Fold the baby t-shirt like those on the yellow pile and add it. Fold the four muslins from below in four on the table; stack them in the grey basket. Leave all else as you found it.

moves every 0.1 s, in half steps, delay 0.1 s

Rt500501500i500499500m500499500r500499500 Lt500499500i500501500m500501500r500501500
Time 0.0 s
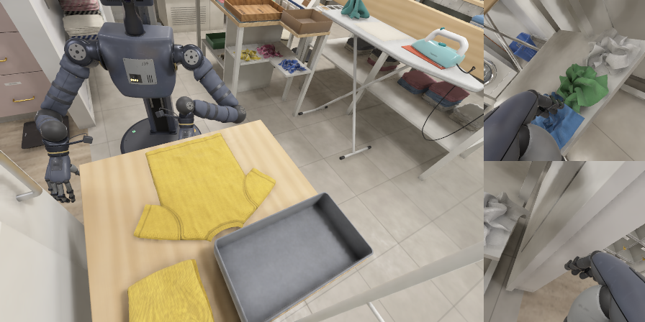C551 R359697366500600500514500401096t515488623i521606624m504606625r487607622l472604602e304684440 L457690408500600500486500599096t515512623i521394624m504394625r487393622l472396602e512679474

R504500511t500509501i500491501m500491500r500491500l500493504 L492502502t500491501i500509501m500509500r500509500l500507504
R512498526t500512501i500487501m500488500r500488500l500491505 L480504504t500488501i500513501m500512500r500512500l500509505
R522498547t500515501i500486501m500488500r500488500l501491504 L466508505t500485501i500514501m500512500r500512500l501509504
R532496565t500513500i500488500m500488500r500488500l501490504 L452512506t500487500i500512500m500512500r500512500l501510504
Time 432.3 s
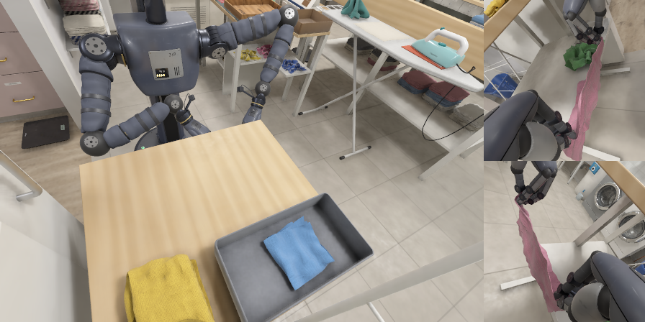C551 R475684424507600498593493463000t512545623i521548625m505550627r488547622l473549609e384655388 L523684448497600493536508593000t512454622i521452625m504448628r487453622l472451609e556579522

R500452500e502458500 L500454500e498454500
R500458500e500458500 L502458500e500458500
R500460500e500458500 L502460500e500458500
R498458498e500460500 L500458500e500458500
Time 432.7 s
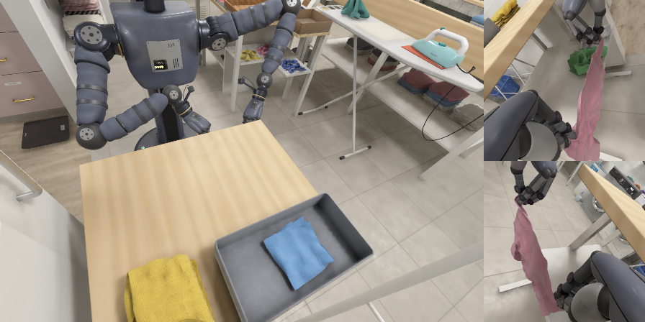C551 R475674424507600498593493463000t512545623i521548625m505550627r488547622l473549609e385646387 L523674448497600493536507593000t512454622i521452625m504448628r487453622l472451609e555569522

R498460498e500460500 L500460500e500460500
R498462500e500462500 L500462502e500462500
R500464500e500462502 L500464502e502464500
R500462500e500460502 L500462500e502460500
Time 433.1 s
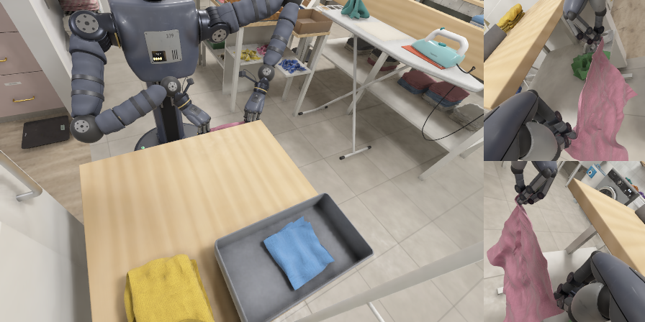C551 R475665424507600498593493463000t512545623i521548625m505550627r488547622l473549609e385637387 L523665448497600493536508593000t512454622i521452625m504448628r487453622l472451609e555560522

R500458500e500458500 L500458500e500458498
R498458500e500458500 L500458500e500456500
R498458500e500458500 L500458500e500458500
R500462498e498460500 L500460500e502462500
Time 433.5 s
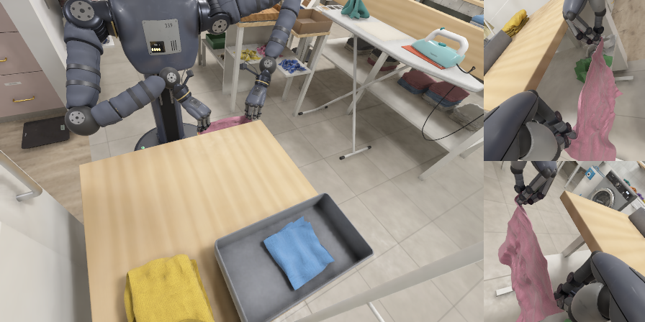C551 R475656424507600498593493463000t512545623i521548625m505550627r488547622l473549609e385629387 L523656448497600493536508593000t512454622i521452625m504448628r487453622l472451609e555551522

R500460498e500460500 L500460500e502462500
R500460500e500460500 L500460500e500460500
R498460500e500460500 L502462500e500460500
R498462500e500462500 L500462502e500462500
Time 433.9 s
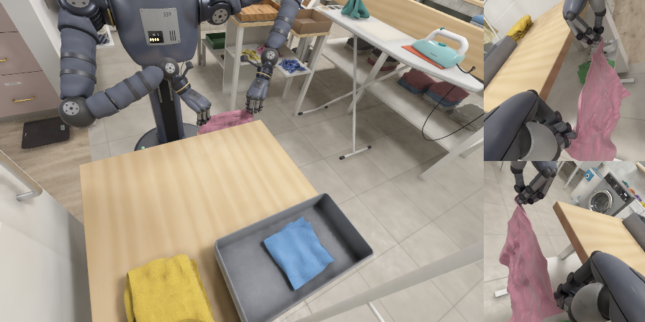C551 R475648424507600498593493463000t512545623i521548625m505550627r488547622l473549609e385620387 L523648448497600493536508593000t512454622i521452625m504448628r487453622l472451609e555542522

R500468500e498464502 L500468502e502468500
R500476500e496468503 L500476500e505478497
Re496482503 Le505490497
hold
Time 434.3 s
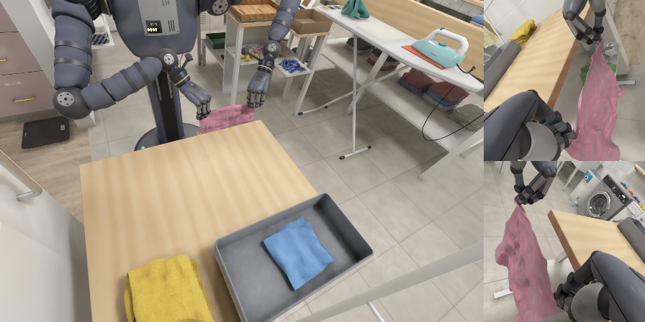C551 R475641424507600498593493463000t512545623i521548625m505550627r488547622l473549609e384612388 L523641448497600493536508593000t512454622i521452625m504448628r487453622l472451609e556536522

hold
hold
hold
hold
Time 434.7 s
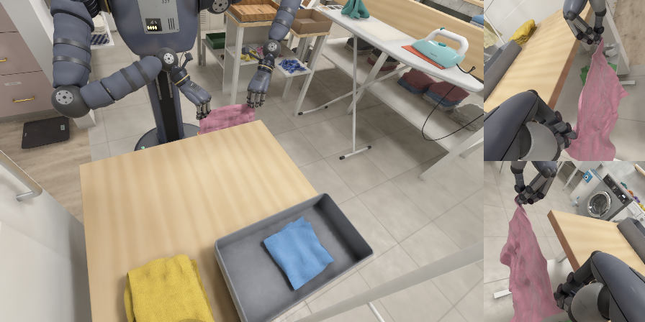C551 R475641424507600498593493463000t512545623i521548625m505550627r488547622l473549609e384612388 L523641448497600493536507593000t512454622i521452625m504448628r487453622l472451609e556536522

hold
hold
hold
hold
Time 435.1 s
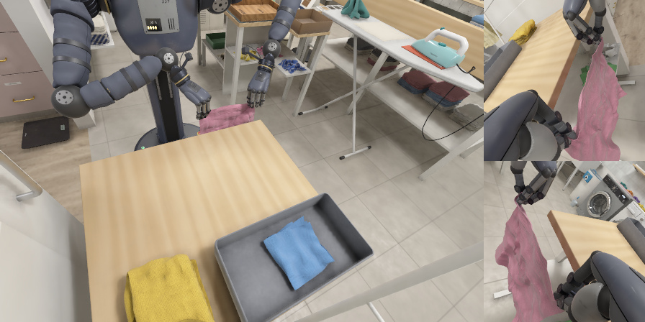C551 R475641424507600498593493463000t512545623i521548625m505550627r488547622l473549609e384612388 L523641448497600493536507593000t512454622i521452625m504448628r487453622l472451609e556536522

hold
hold
hold
hold
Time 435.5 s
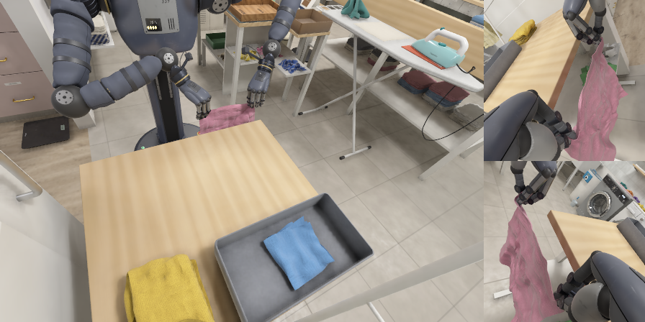C551 R475641424507600498593493463000t512545623i521548625m505550627r488547622l473549609e384612388 L523641448497600493536508593000t512454622i521452625m504448628r487453622l472451609e556536522

hold
hold
hold
hold
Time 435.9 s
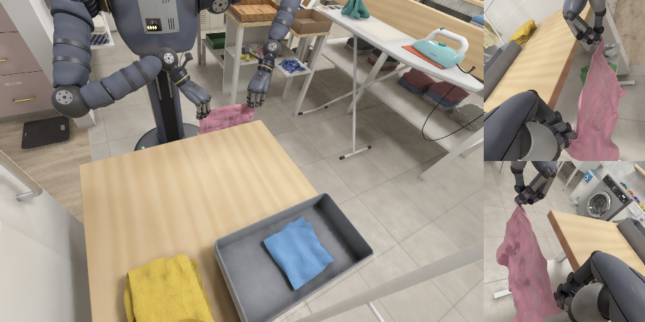C551 R475641424507600498593493463000t512545623i521548625m505550627r488547622l473549609e384612388 L523641448497600493536508593000t512454622i521452625m504448628r487453622l472451609e556536522

hold
hold
hold
hold
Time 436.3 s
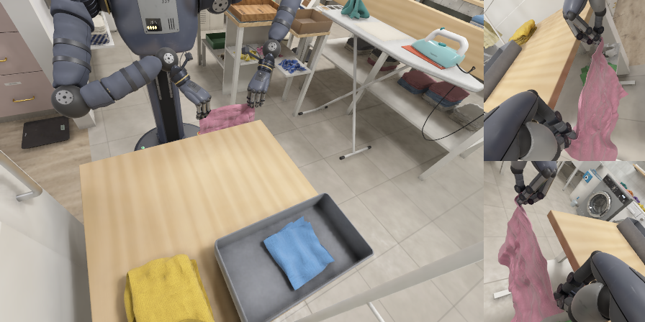C551 R475641424507600498593493463000t512545623i521548625m505550627r488547622l473549609e384612388 L523641448497600493536508593000t512454622i521452625m504448628r487453622l472451609e556535522

hold
hold
hold
Le501502504
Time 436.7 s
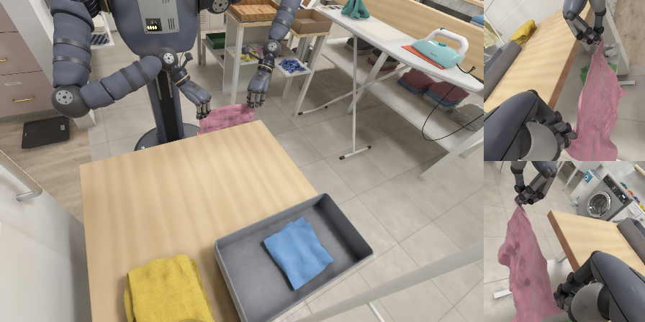C551 R475641424507600498593493463000t512545623i521548625m505550627r488547622l473549609e384612388 L523641448497600493536508593000t512454622i521452625m504448628r487453622l472451609e556535522

Le499506506
Le500506508
L500500500502500500500e502504508
Le502506508
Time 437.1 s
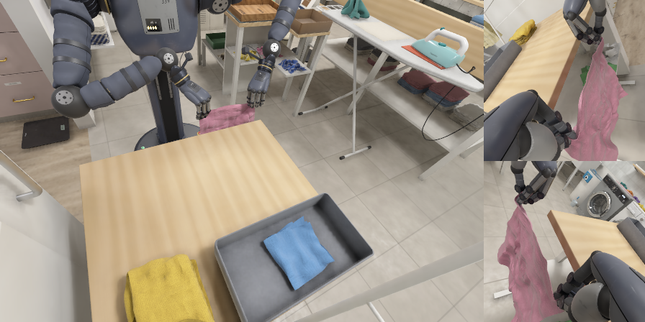C551 R475641424507600498593493463000t512545623i521548625m505550627r488547622l473549609e384612388 L523641448497600493536508593000t512454622i521452625m504448628r487453622l472451609e556536523

hold
hold
Le500510512
hold
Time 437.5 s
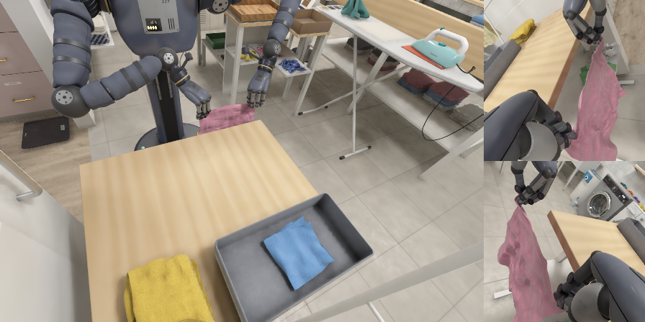C551 R475641424507600498593493463000t512545623i521548625m505550627r488547622l473549609e384612388 L523641448497600494536507593000t512454622i521452625m504448628r487453622l472451609e556537524

Le500518520
Le501520524
Le500528529
L500498502e497534533
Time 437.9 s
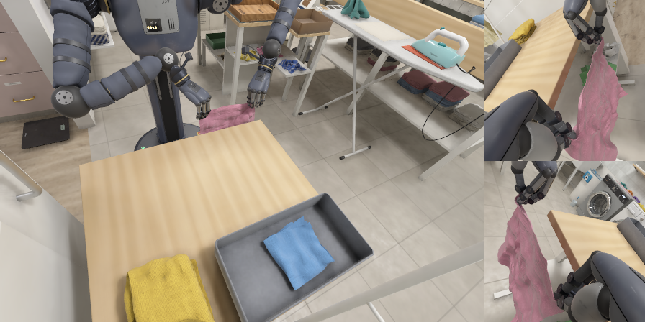C551 R475641424507600498593493463000t512545623i521548625m505550627r488547622l473549609e384612388 L523641448497600494536507593000t512454622i521452625m504448628r487453622l472451609e556541528

Le496540538
Le495542534
Le495538527
Le495534524
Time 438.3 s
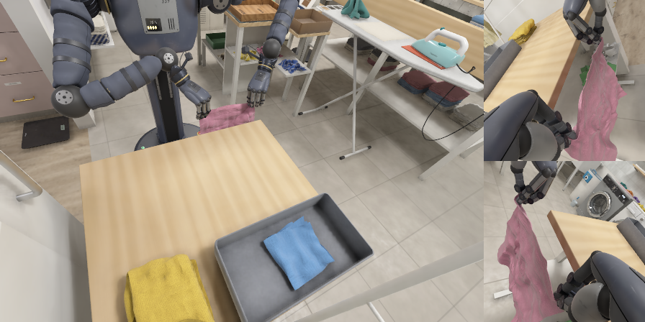C551 R475640424507600498593493463000t512545623i521548625m505550627r488547622l473549609e384612388 L523640448497600494536507593000t512454622i521452625m504448628r487453622l472451609e555549535

Le495526517
Le495526515
L500500500
hold
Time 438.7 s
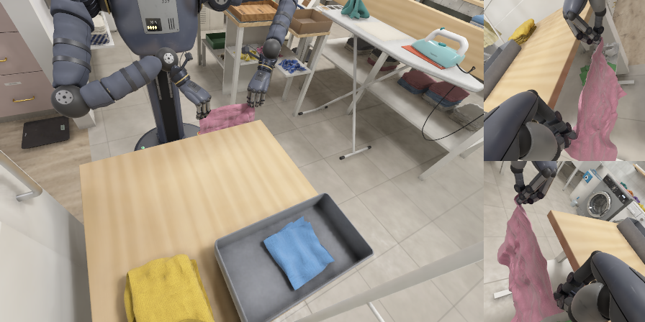C551 R475641424507600498593493463000t512545623i521548625m505550627r488547622l473549609e384612388 L523640448497600494536507593000t512454622i521452625m504448628r487453622l472451609e554556539

hold
hold
hold
R500480500 L500480500
R500458500 L500458500
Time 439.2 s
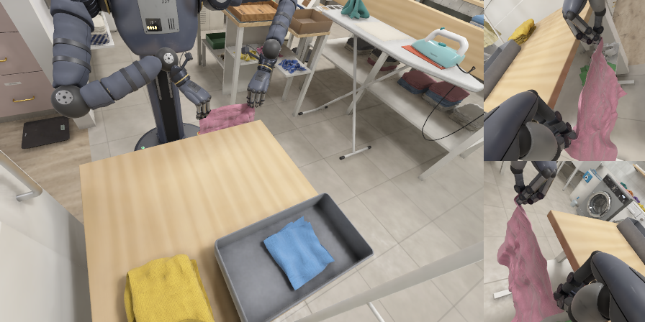C551 R475641424507600498593493463000t512545623i521548625m505550627r488547622l473549609e384612388 L523641448497600494536507593000t512454622i521452625m504448628r487453622l472451609e554556540

R498434500502502500500 L500434500500500502500
R498418498504504499500 L502418500501498504500
R500410498504504497500 L502410498
R500412498502504498500e537456480 L500410498501498504500
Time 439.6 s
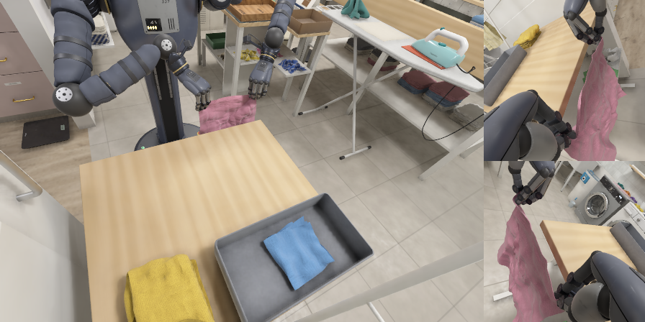C551 R475628423508600499592493461000t512545623i521548625m505550627r488547622l473549609e389607385 L524628448496600494535507593000t512454622i521452625m504448628r487453622l472451609e552548542

R498412500502504500500 L500412498
R500412498502506500500 L502412498499498504500
R502412498504508497500 L504412497499494504500
R501412494503510495500e528424476 L503412495499488506500
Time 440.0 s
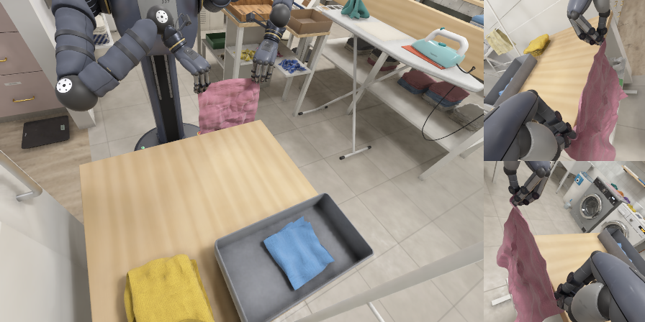C551 R475609423509600500590492458000t512545623i521548625m505550627r488547622l473549609e397598382 L523609447494600494534508594000t512454622i521452625m504448628r487453622l472451609e547540548

R503410487505514493500e511386465 L508410488500482508500
R508406478504520491500e497370464 L512406479498474509500
R512410469506522491500e487382474 L515410472496472509500
R513420465506522491500e489414488 L520420467496472509500
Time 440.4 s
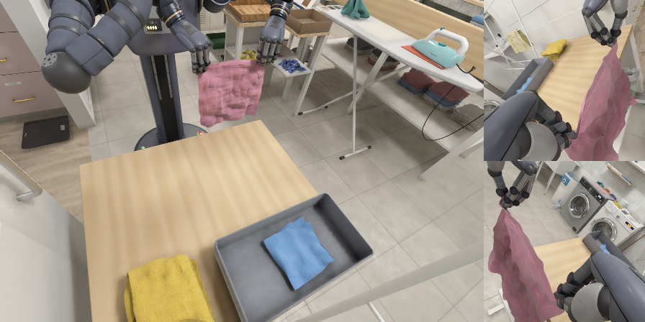C551 R476589421514599502585489448000t512545623i521547625m505550627r488547622l473549609e401577376 L525589445490599491520511597000t512454622i521452625m504448628r487453622l472451609e543536551

R514436460506522491500e495450497 L521438463498470511500
R516452458506524491500 L523454461498470509500
R515464456507524493500 L524466460498470509500
R517470452507522493500 L526468458498470509500
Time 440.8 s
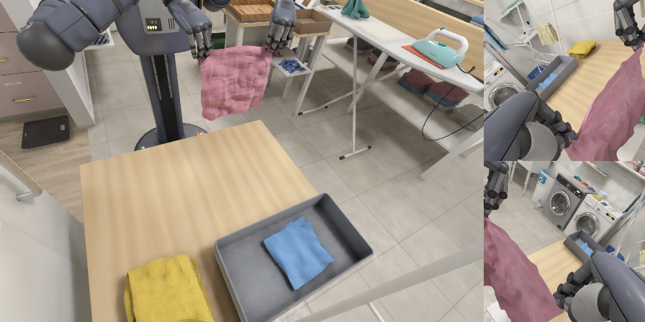C551 R479576414520598504576487436000t512545623i521547625m505550627r488547622l473549609e399564374 L529576438486598487501513599000t512454622i521452625m504449628r487453622l472451609e543531547

R518476447506522491500 L527476454498472509500
R519482445506522491500 L529482451498472509500
R517490454507518494500 L526490460499476506500t508466479
R510496469505514497500 L521496471499484504500
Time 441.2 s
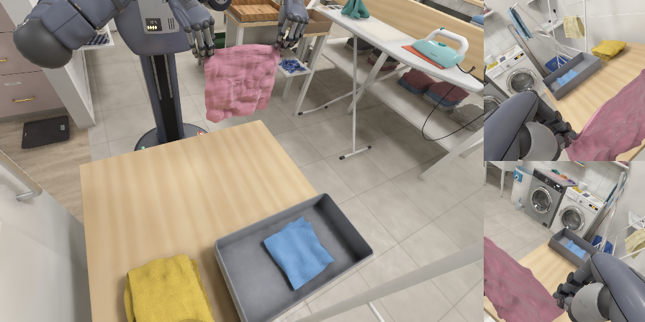C551 R484569402528596505561486422000t512545623i521547625m505550627r488547622l473549609e398563374 L535569427482597482476513596000t512454622i521451625m504449628r487453622l472451609e542521539

R505500485 L512498487498492502500
hold
hold
L500502502
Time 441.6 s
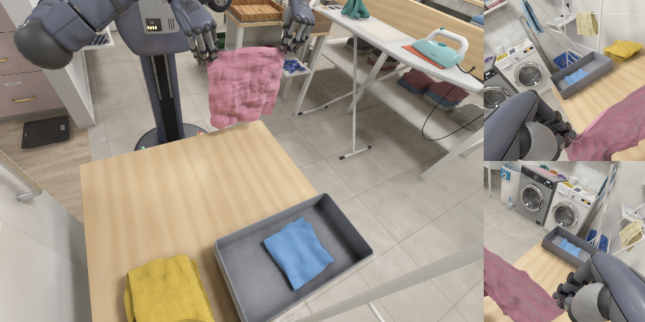C551 R486569397530595506556487418000t512545623i521548625m505550627r488547622l473549609e399563374 L537569423481596480469513594000t512454622i522451625m504449628r487453622l472451609e541517535

hold
hold
B504500500
B516500500
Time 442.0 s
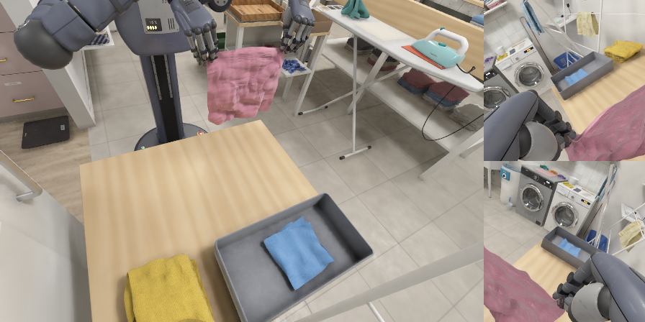C551 R486569397530595505556487418000t512545623i521548625m505550627r488547622l473549609e399563374 L537569423481596480469513594000t512454622i522451625m504449628r487453622l472451609e541517535

B531500500
R502506491500500500500 B541500500
B542500500
B534500500
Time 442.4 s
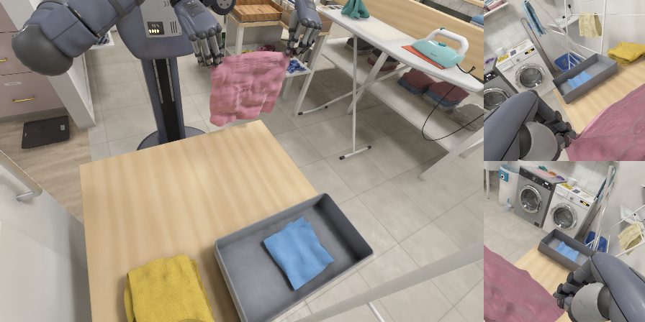C551 R491568388530595505556487418000t512545623i521548625m505550627r488547622l473549609e404563364 L542569413481596480469514594000t512454622i522451625m504449628r487453622l472451609e546517525

B517500500
hold
hold
hold
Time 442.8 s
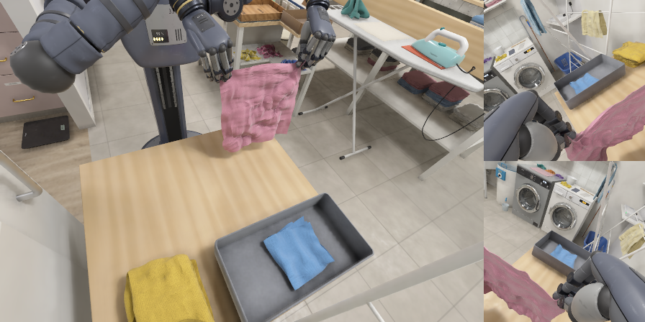C551 R496569378530595506556487418000t512545623i521548625m505550627r488547622l473549609e408563356 L547569404481596480469513594000t512454622i522451625m504449628r487453622l472451609e550517517

R499502496
hold
hold
hold
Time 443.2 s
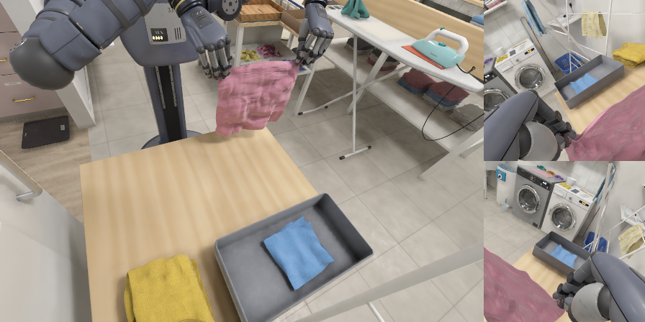C551 R495569379530595505556487418000t512545623i521548625m505550627r488547622l473549609e407563356 L547569405481596480469513594000t512454622i522451625m504449628r487453622l472451609e550517518

R497498505 L497498505
R500500500 L500500500500500500500
hold
hold
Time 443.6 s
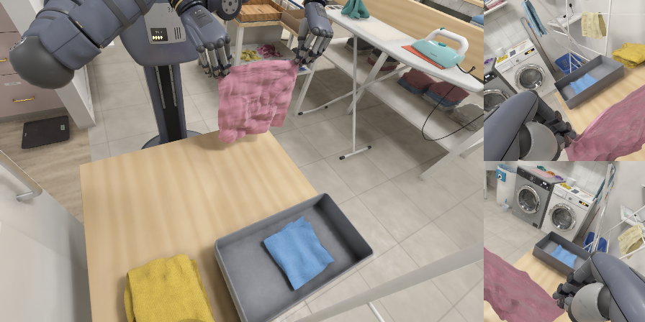C551 R495569380530595505556487418000t512545623i521548625m505550627r488547622l473549609e408563356 L546569405481596480469513594000t512454622i522451625m504449628r487453622l472451609e550517517

hold
hold
hold
hold
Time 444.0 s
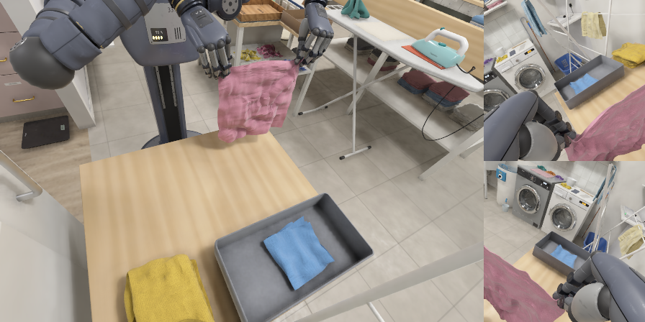C551 R495569380530595505556487418000t512545623i521548625m505550627r488547622l473549609e408563356 L546569405481596480469514594000t512454622i522451625m504449628r487453622l472451609e550517517

hold
hold
hold
hold
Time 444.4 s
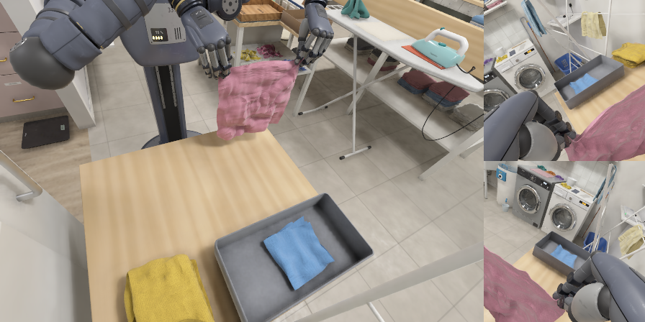C551 R495569380530595505556487418000t512545623i521548625m505550627r488547622l473549609e408563356 L546569405481596480469513594000t512454622i522451625m504449628r487453622l472451609e550517517

hold
hold
hold
hold
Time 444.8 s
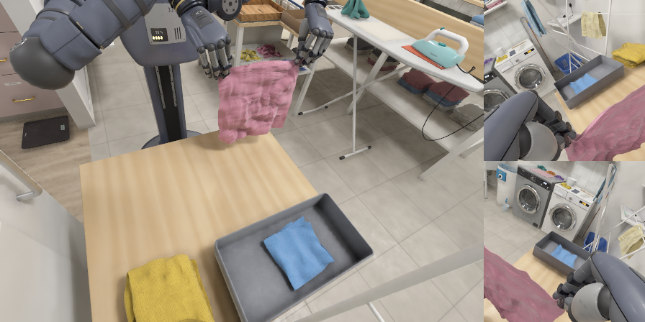C551 R495569380530595505556487418000t512545623i521548625m505550627r488547622l473549609e408563356 L546569405481596480469513594000t512454622i522451625m504449628r487453622l472451609e550517517

hold
hold
hold
hold
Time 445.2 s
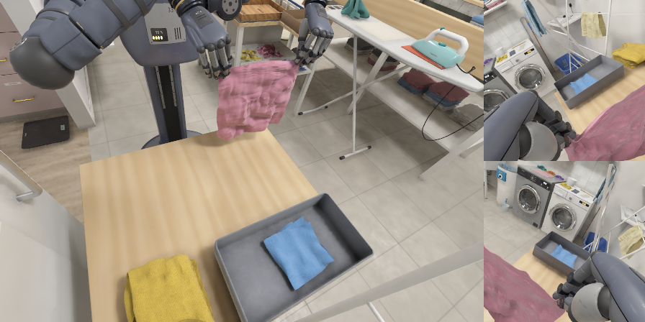C551 R495569380530595505556487418000t512545623i521548625m505550627r488547622l473549609e408563356 L546569405481596480469513594000t512454622i522451625m504449628r487453622l472451609e550517518

hold
hold
hold
R495512505505498503500 L497512505506502501500
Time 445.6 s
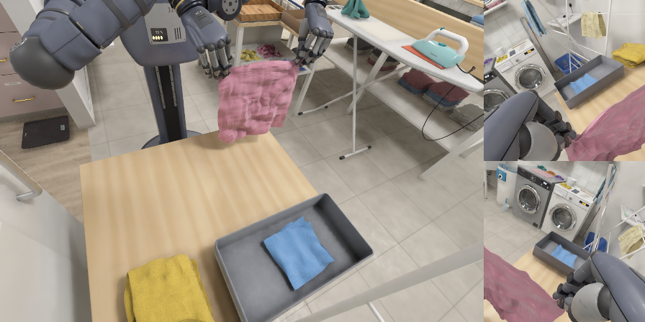C551 R495569380530595505556487418000t512545623i521548625m505550627r488547622l473549609e408563356 L546569405481596480469513594000t512454622i522451625m504449628r487453622l472451609e550517518

R494526509510496508500 L494526509513504503500
R493542507515494513500 L496540509520504506500
R496550501518494517500 L498550502524506505500
R503550485515496513500t509535479 L506552489519504504500
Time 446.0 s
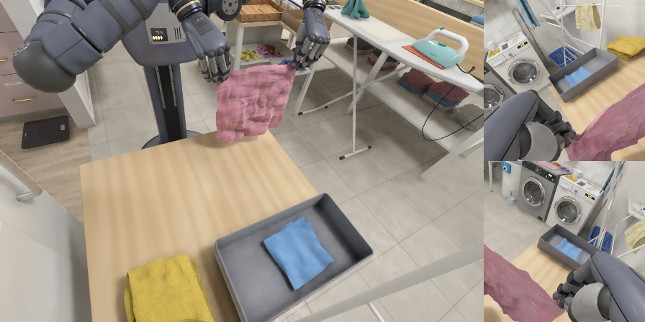C551 R494574382524596512559495419000t512546623i521548625m505551627r488547622l473549609e408566356 L545574407478597488471505595000t512454622i522451625m504449628r487453622l472451609e551517515

R512546471510496508500 L515546472511502504500
R520542457 L522542459507502503500
R524538448503498504500 L526540450506502501500
R526536446505500503500 L528538447506500501500
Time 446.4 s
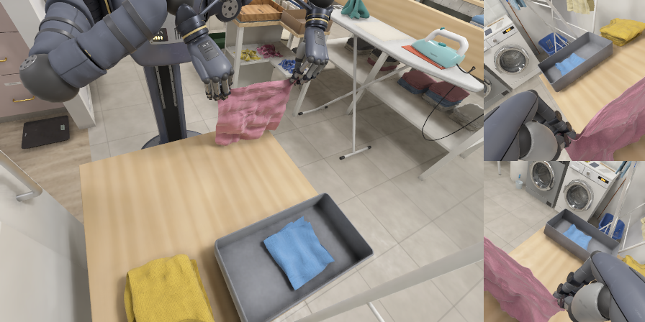C551 R496584377517596520561506421000t512546622i521548625m505551627r488547622l473549609e407572356 L547584402475597499473495596000t512453622i522451625m504449628r487453622l472451609e555517504

R524538446505500503500 L526538450504500501500
R524536448504498501500 L526538450504502501500
R524534450504498501500 L527536452504502501500
R522536450505498503500 L527536452506500501500
